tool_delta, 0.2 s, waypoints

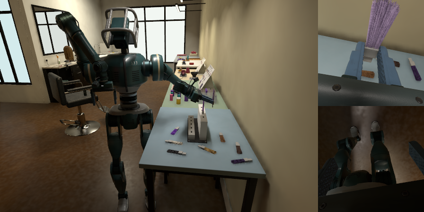R -325 360 1011, 0 100 0, -99 0 -14, 110. L 305 371 1041, 92 37 -14, -15 0 -99, 21. Base. Camera 619, -1 36 93, 100 2 0

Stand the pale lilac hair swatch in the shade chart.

R500500500500500500500 L461497475500500500489 B500500500
